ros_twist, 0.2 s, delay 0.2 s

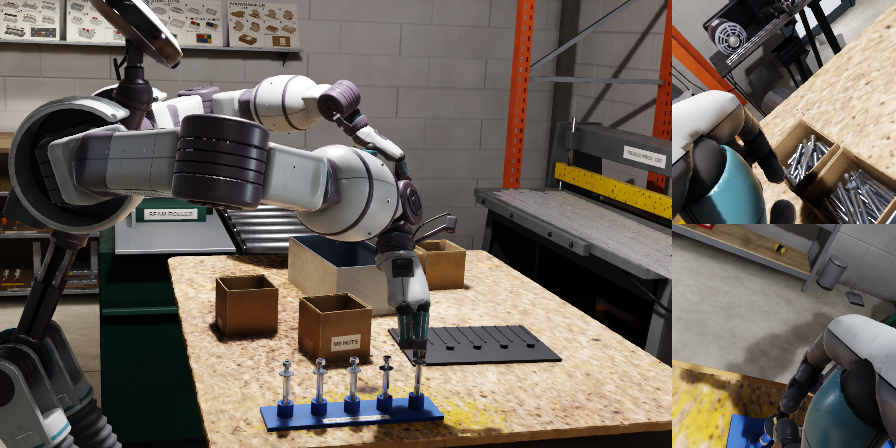R 638 -352 101, 14 2 -99, -5 -100 -3, 0, tips 24 43 133, 27 70 135, 8 56 79. L 617 423 222, 0 0 -100, -100 0 0, 8, tips 24 -38 133, 26 -79 136, 9 -54 93. Base. Camera 481 -1726 615, 1 98 -21, 100 0 4

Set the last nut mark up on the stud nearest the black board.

right_twist: {linear: {x: -0.001, y: 0.000, z: -0.010}, angular: {x: 0.00, y: 0.00, z: 0.00}}
right_gripper: {position: 0.000}
right_thumb: {thumb_x: 0.000, thumb_y: 0.000, thumb_z: 0.000}
right_index: {index_x: 0.000, index_y: 0.000, index_z: 0.000}
right_middle: {middle_x: 0.000, middle_y: 0.000, middle_z: 0.000}
left_twist: {linear: {x: 0.000, y: 0.000, z: 0.000}, angular: {x: 0.00, y: 0.00, z: 0.00}}
left_gripper: {position: 0.008}
left_thumb: {thumb_x: 0.000, thumb_y: 0.000, thumb_z: 0.000}
left_index: {index_x: 0.000, index_y: 0.000, index_z: 0.000}
left_middle: {middle_x: 0.000, middle_y: 0.000, middle_z: 0.000}
cmd_vel: {linear: {x: 0.000, y: 0.000}, angular: {z: 0.00}}
